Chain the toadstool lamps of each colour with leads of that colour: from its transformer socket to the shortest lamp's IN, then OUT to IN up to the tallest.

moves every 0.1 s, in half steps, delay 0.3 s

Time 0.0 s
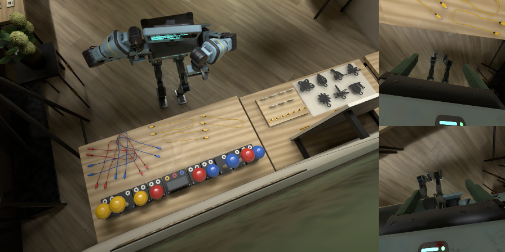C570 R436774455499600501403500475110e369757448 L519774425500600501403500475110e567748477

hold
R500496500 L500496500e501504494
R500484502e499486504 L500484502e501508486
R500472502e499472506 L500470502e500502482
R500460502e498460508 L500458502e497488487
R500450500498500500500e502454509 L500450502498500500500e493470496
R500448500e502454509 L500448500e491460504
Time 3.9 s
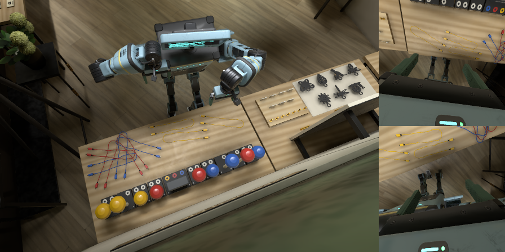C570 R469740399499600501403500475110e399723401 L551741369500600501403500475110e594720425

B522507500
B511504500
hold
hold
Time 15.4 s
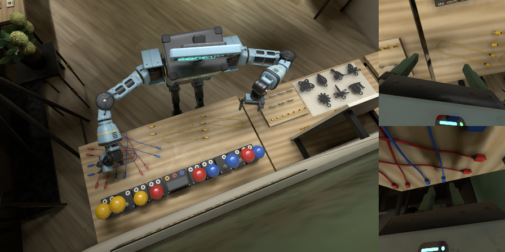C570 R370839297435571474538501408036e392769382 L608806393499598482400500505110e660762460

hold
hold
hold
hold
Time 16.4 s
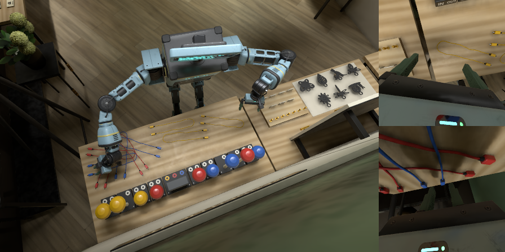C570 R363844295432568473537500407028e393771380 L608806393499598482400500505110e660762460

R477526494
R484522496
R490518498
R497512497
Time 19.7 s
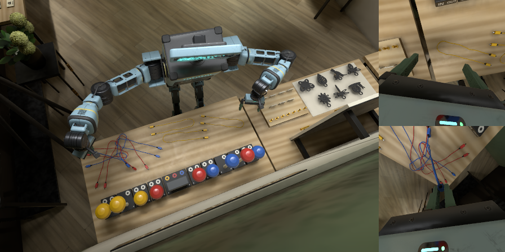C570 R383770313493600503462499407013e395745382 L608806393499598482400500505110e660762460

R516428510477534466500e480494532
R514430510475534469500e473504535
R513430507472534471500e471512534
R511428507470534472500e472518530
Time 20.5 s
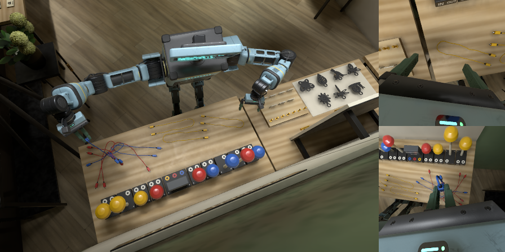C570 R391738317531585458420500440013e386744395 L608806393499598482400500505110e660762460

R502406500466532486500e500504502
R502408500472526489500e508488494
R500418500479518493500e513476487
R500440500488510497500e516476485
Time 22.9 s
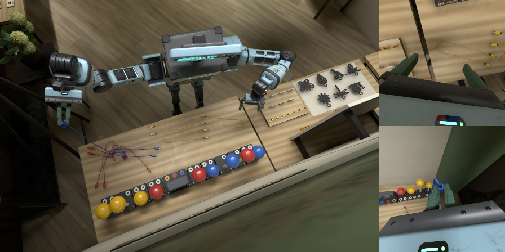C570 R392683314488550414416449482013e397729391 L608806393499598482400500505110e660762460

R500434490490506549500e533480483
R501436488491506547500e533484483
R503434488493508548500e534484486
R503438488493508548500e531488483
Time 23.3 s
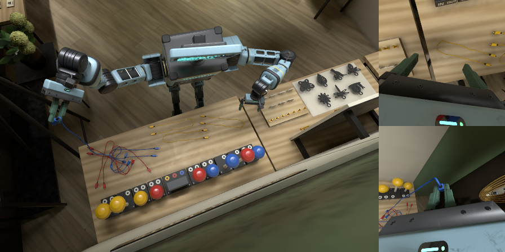C570 R392669312469536412440421489013e405723386 L608806393499598482400500505110e660762460

R504440491491506545500e524492487
R502448492493504539500e518494492
R501458494494504532500e518494492
R503470497497502520500e514494495
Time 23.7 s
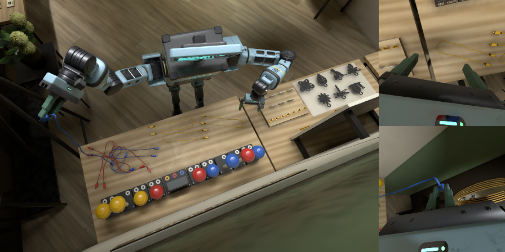C570 R393655309455517412471404496013e412719383 L608806393499598482400500505110e659762460

R501484496497502512500
R500492498
R500500498500500502500
hold
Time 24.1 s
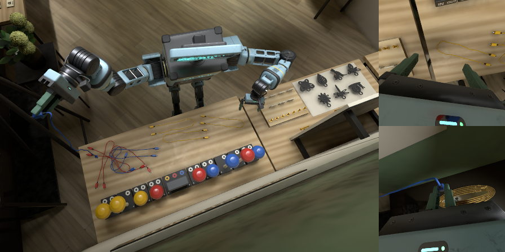C570 R393647308451504413491400500013e416718382 L608806393499598482400500505110e659762460

hold
R500500500
hold
hold
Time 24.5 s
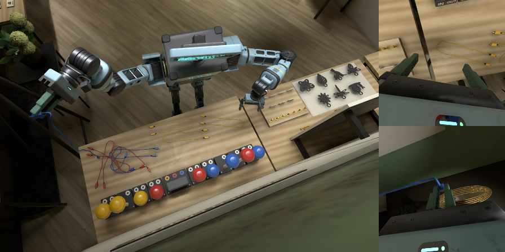C570 R393647308450503413493400501013e416718381 L607806393499598482400500505110e659762460

hold
hold
hold
hold
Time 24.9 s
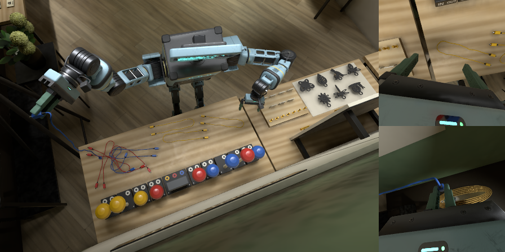C570 R393647308450503413493400501013e416718381 L607806393499598482400500505110e660762460

hold
hold
hold
hold
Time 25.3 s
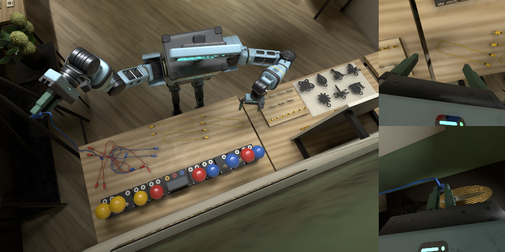C570 R393647308450503413493400501013e416718381 L608806393499598482400500505110e660762460

hold
hold
hold
hold
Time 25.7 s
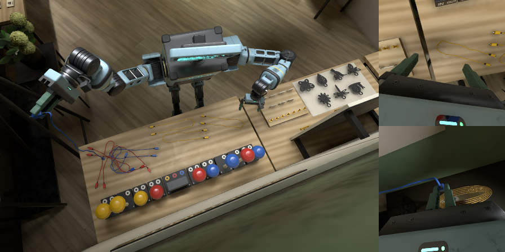C570 R393647308450503413493400501013e416718381 L608806393499598482400500505110e660762460

hold
hold
hold
hold
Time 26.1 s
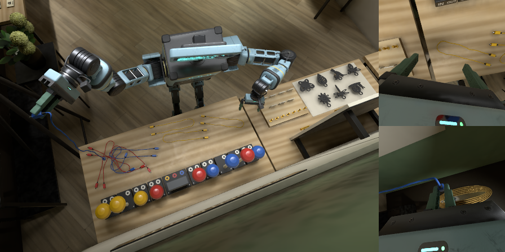C570 R393647308450503413493400501013e416718381 L608806393499598482400500505110e660762460

hold
hold
hold
hold
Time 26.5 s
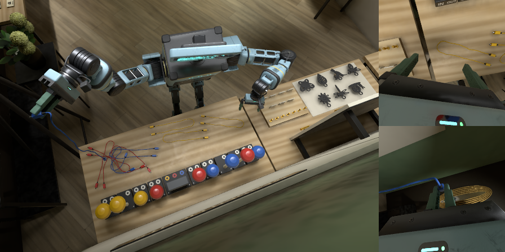C570 R393647308450503413493400501013e416718381 L608806393499598482400500505110e660762460

hold
hold
hold
hold
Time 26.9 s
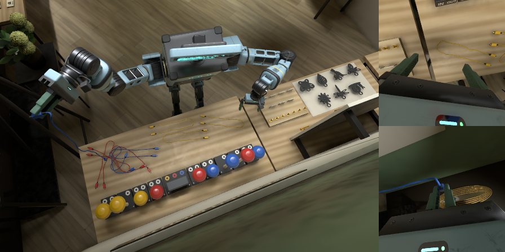C570 R393647308450503413493400501013e416718381 L608806393499598482400500505110e660762460

hold
hold
hold
hold
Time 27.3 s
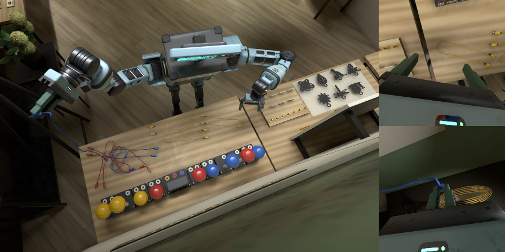C570 R393647308450503413493400501013e416718381 L608806393499598482400500505110e660762460

hold
hold
hold
hold
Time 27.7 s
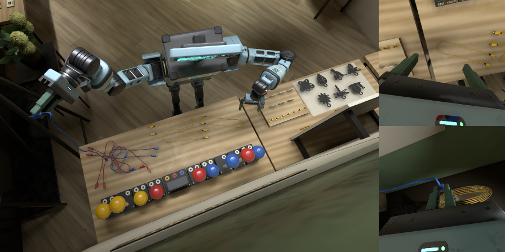C570 R393647308450503413493400501013e416718381 L608806393499598482400500505110e660762460

hold
hold
hold
hold
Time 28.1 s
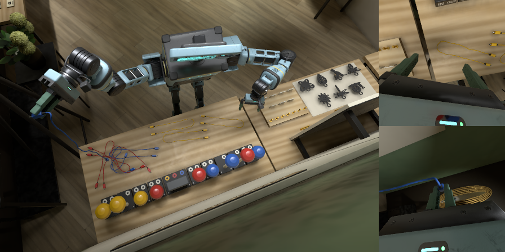C570 R393647308450503413493400501013e416718381 L608806393499598482400500505110e660762460

hold
hold
hold
hold
hold
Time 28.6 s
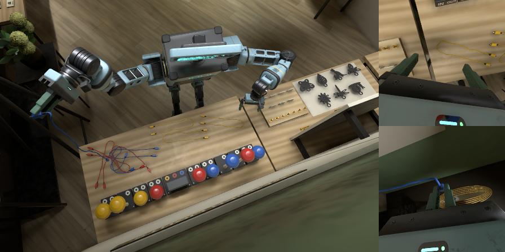C570 R393647308450503413493400501013e416718381 L608806393499598482400500505110e660762460

R506502501501490494500
R512506503503480488500
R515510506502470482500
R521512507506462477500
R527516507508456475500
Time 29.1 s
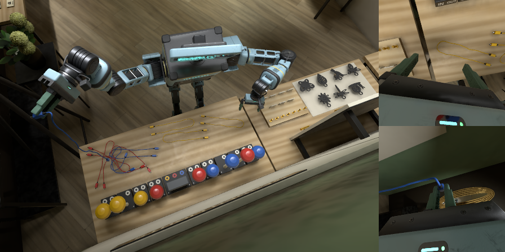C570 R394647308455505411490400499013e416718382 L608806393499598482400500505110e660762460

R535518508510456476500
R541524510512454476500
R549526512514454477500
R550530514515454479500
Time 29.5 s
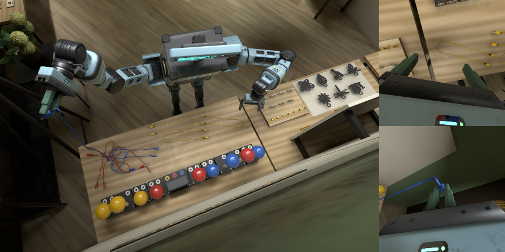C570 R399650309484515402475404489013e415716384 L607806393499598482400500505110e659762460

R556532516515454481500
R562536517517452481500
R568540518519452482500
R575544520520452484500
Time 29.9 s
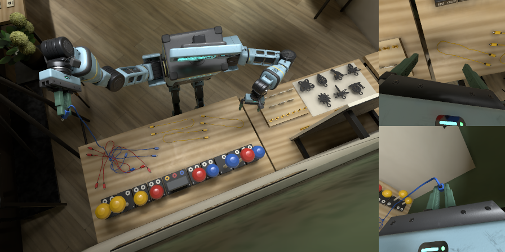C570 R410656312522525406466411468013e415715385 L608806393499598482400500505110e660762460

R581546522520452486500
R587548523517460490500
R589552523512472493500e498566450
R587552521507486498500e483576461
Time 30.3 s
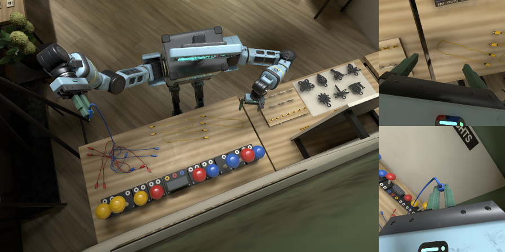C570 R426665317557532425471422444013e416717382 L607806393499598482400500505110e660762460

R587552523e473574475
R589550525e473566483
R585548523e485554484
R578546519
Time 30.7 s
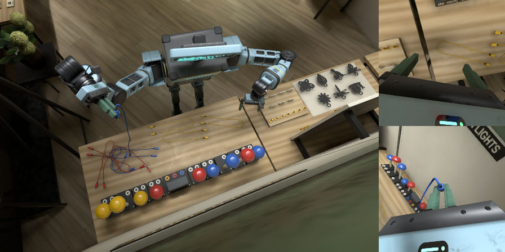C570 R445677322571535438478428434013e415730373 L607806393499598482400500505110e660762460

R570542517
R566538516
R560534515
R554530515
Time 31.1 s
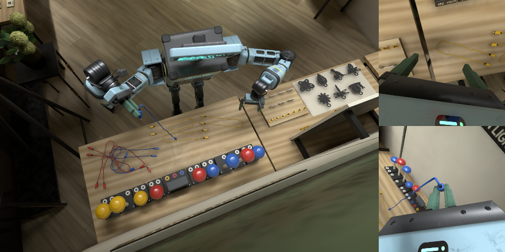C570 R462687327571535438478428434013e412743369 L608806393499598482400500505110e659762460

R548528514
R541524510
R535522508
R531534507
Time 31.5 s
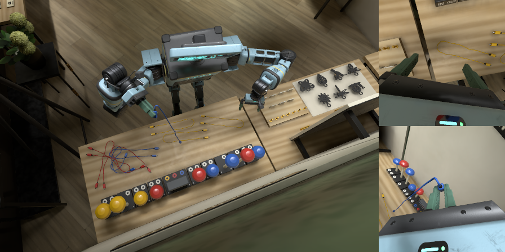C570 R475694330571535438478428434013e414749366 L608806393499598482400500505110e659762460

R527552507502500500500
R522580503502504500500
R522610501503510503500
R525628500507518504500
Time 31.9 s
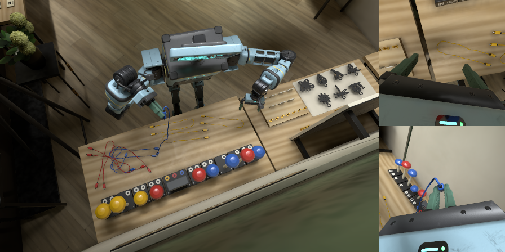C570 R483701332571535438478428434013e415753365 L608806393499598482400500505110e659762460

R529630501511526505500
R531628499513532505500
R535630498515536506500
R535628498516538504500
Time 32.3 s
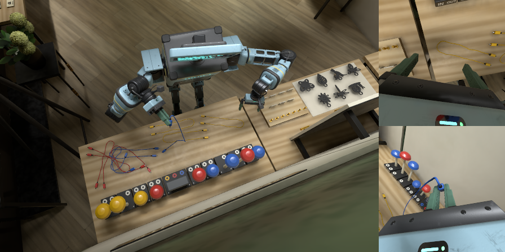C570 R488726333563538433472430434013e410767366 L607806393499598482400500505110e659762460

R535624498516538500500
R535622500517538498500e544528480
R537622501515538497500e540510481
R537624501515538497500e542506481
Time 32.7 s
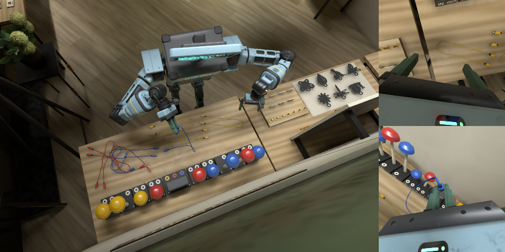C570 R495754333541548423456436437013e412776365 L608806393499598482400500505110e659762460

R535626498515538496500e550510481
R535628498516538494500e554516482
R534630496514538491500e561538488
R528626486513536491500e554560499
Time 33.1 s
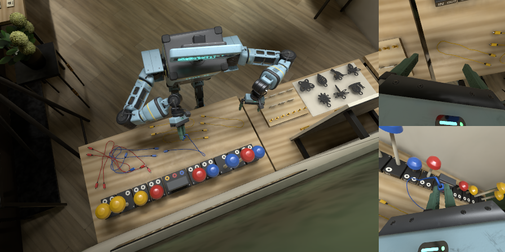C570 R504782333519556420437444446013e422780361 L608805393499598482400500505110e660762460

R521624472513532491500e539566507
R502602441512524486500e503548515
R483580409512514482500e469530519
R471556400512506476500e449524523
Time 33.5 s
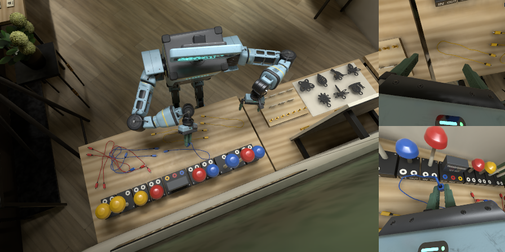C570 R510810331500564423421453461013e434789359 L608806393499598482400500505110e660762460

R469540408511500470500e446520526
R470530421512498466500
R474526430510498465500
R479524441507498471500
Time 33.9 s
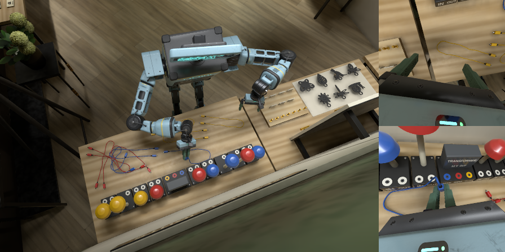C570 R507828312502571430411469466013e431797362 L607806393499598482400500505110e660762460

R484518449506500477500
R487512462504500484500
R490510475502500490500
R493504486501500494500
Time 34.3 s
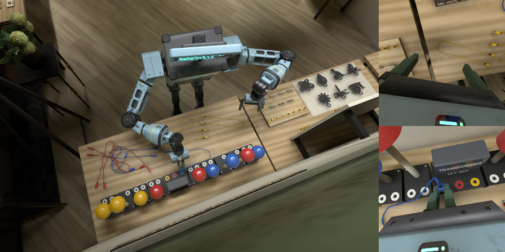C570 R502834298519574435407493464013e422800367 L607806393499598482400500505110e659762460

R498502493
hold
hold
hold
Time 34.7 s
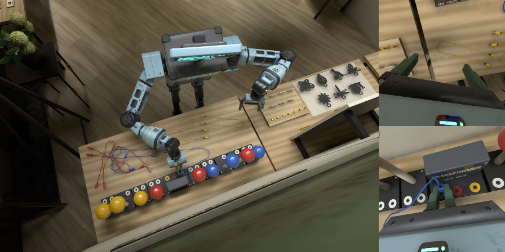C570 R500836293524574437407500464013e421801368 L608806393499598482400500505110e659762460

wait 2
R503500505
R508500510
R509504513500498500500
R510510511
R505516505
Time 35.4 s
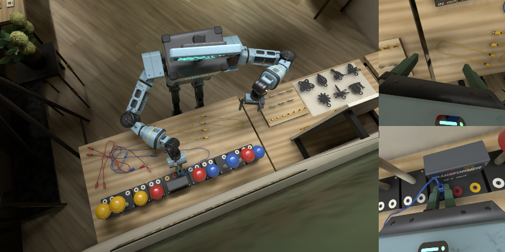C570 R501836293524574437407500464013e421801368 L608806393499598482400500505110e660762460

R501520502
R500518500
R500514500
R500514500
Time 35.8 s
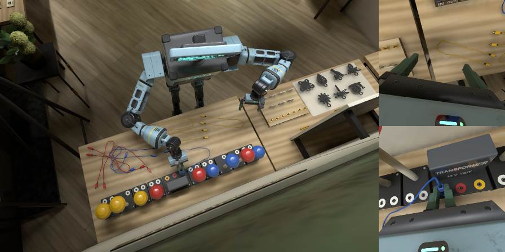C570 R502838296524574437407500463013e422802369 L608806393499598482400500505110e660762460

R500518502502500500500
R500520502
hold
hold
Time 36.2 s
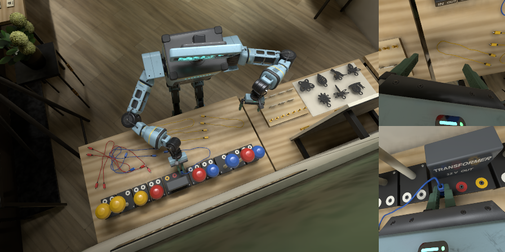C570 R502841296524574437407500464013e422804369 L607806393499598482400500505110e659762460

hold
R500520500504500501500
R498530501e500502500
R498532501
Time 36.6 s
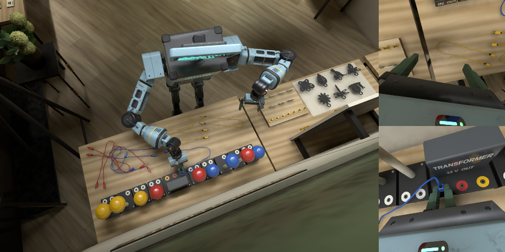C570 R502842296525574437407500464013e422804369 L607806393499598482400500505110e660762460

R497538503
R497538503507500504500
hold
hold
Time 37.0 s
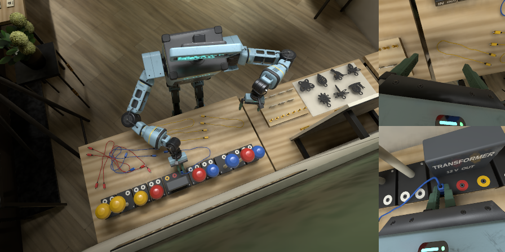C570 R502843296525573437407500463013e421804369 L607806393499598482400500505110e659762460

R498528501508500502500
R498518501506500501500
R500508500504500501500
R500498500502500500513
R500496500
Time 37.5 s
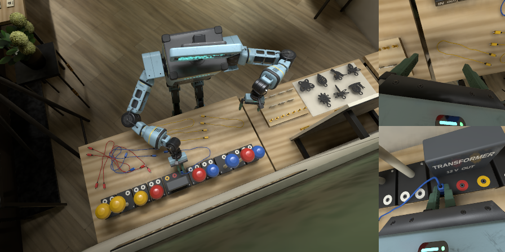C570 R502843296525573437407500463013e421804370 L608806393499598482400500505110e660762460

hold
hold
hold
R498496501
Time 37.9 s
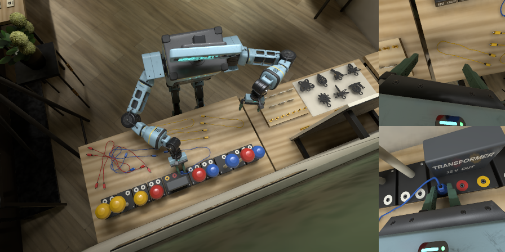C570 R502843296525574437407500463026e421804369 L608806393499598482400500505110e660762460

R497492505
R495488511
R494484517
R493480521
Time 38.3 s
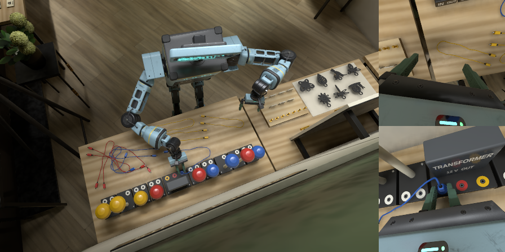C570 R502842296525574437407500463026e421804369 L608806393499598482400500505110e660762460

R493480521
R494480523502502500500
R494482525507502504510
R494484525521504507500
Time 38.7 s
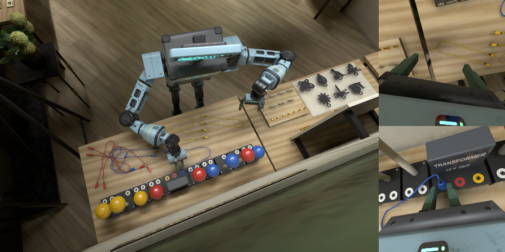C570 R501838300525574437407500463026e418802370 L608806393499598482400500505110e660762460

R494486525534506512500
R495486528544506515500e535466467
R495488530550508516500
R495490530552508517500
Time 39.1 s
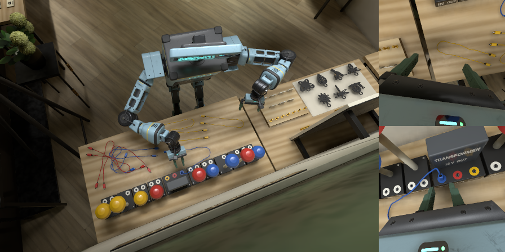C570 R499834306520581445406500466036e418800369 L607806393499598482400500505110e660762460

R495490530552508517500
R496492532550508514500
R498494534552508515500e551472477
R496496532552506513500e544462478
